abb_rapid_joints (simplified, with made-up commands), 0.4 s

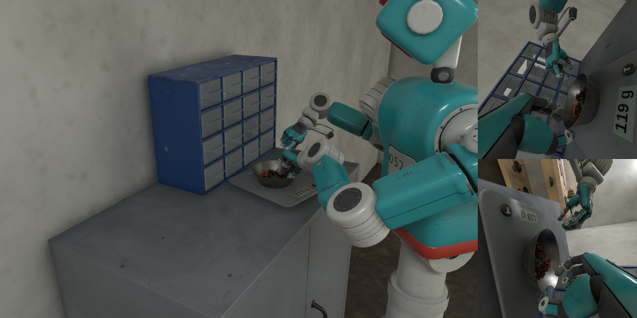R joints -40 32 72 107 101 -82 -90, 163 -393 75, 41 -16 -90, 66 73 18, 8, tips 11 18 72, 11 44 73, 4 28 49, -6 27 43, -14 25 39. L joints 57 -15 -90 92 16 -43 28, 205 -268 81, 28 -44 -85, -2 89 -46, 16, tips 10 -18 82, 15 -44 83, 5 -44 83, -6 -26 44, -14 -25 40. Torso joints 416. Camera 513 593 489, -20 -90 -38, -98 22 -2
T_ROB_R: MoveAbsJ [-40.3,32.4,72.3,107.0,101.0,-82.3,-89.7], v10, fine, tool0;
T_ROB_R: g_MoveTo 8.3;
T_ROB_R: Set_thumb [11.4,18.0,71.8];
T_ROB_R: Set_index [11.2,44.1,73.0];
T_ROB_R: Set_middle [4.0,28.3,48.6];
T_ROB_R: Set_ring [-6.1,26.9,43.0];
T_ROB_R: Set_little [-14.5,25.4,39.5];
T_ROB_L: MoveAbsJ [57.1,-14.8,-90.0,91.9,15.6,-43.5,27.5], v10, fine, tool0;
T_ROB_L: g_MoveTo 16.2;
T_ROB_L: Set_thumb [9.7,-18.2,82.4];
T_ROB_L: Set_index [15.3,-44.2,82.7];
T_ROB_L: Set_middle [4.5,-44.4,82.6];
T_ROB_L: Set_ring [-6.3,-26.5,43.6];
T_ROB_L: Set_little [-14.4,-25.5,39.6];
Set_torso [415.6];

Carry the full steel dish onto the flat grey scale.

T_ROB_R: MoveAbsJ [-44.5,28.2,80.6,115.4,105.2,-86.3,-85.1], v150, fine, tool0;
T_ROB_R: g_MoveTo 8.8;
T_ROB_R: Set_thumb [11.2,17.7,71.3];
T_ROB_R: Set_index [11.7,45.0,72.3];
T_ROB_R: Set_middle [4.0,28.3,48.7];
T_ROB_R: Set_ring [-6.1,27.0,42.9];
T_ROB_R: Set_little [-14.4,25.4,39.5];
T_ROB_L: MoveAbsJ [60.3,-5.4,-88.3,111.6,16.9,-53.6,30.7], v200, fine, tool0;
T_ROB_L: g_MoveTo 16.4;
T_ROB_L: Set_index [15.1,-44.6,82.8];
T_ROB_L: Set_middle [4.6,-44.8,82.6];
T_ROB_L: Set_ring [-6.3,-26.6,43.0];
T_ROB_L: Set_little [-14.3,-25.5,39.6];
